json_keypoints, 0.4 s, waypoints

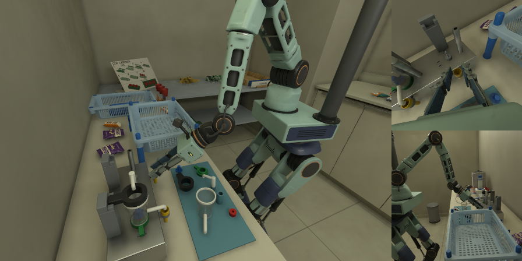R 565 177 95, 76 -9 -64, -11 -99 0, 30. Base. Camera 515 655 509, -15 -86 -49, -99 16 3
{"arm": {"points": [473.6, 187.9, 172.0, 567.9, 202.3, 94.9, 562.1, 152.7, 94.8]}, "base": [0.0, 0.0, 0.000]}

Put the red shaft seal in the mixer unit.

{"arm": {"points": [454.7, 192.0, 184.7, 549.0, 207.4, 107.6, 543.0, 155.6, 107.5]}, "base": [-0.1, 0.1, 0.000]}
